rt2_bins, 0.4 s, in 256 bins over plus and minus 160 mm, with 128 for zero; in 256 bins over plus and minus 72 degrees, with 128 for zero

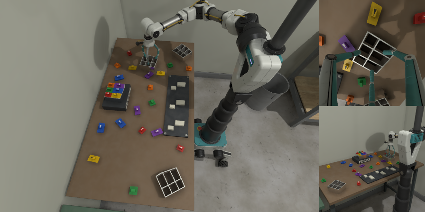R 557 -395 933, 0 0 -100, -19 -98 0, 80, tips 0 -47 200, 40 23 200, -40 24 200. Base. Camera 447 615 1946, 2 -50 -86, -100 -4 0

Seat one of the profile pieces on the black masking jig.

0 133 137 126 128 128 128 138 128 128 128 128 128 128 128 128 128 128 128 128
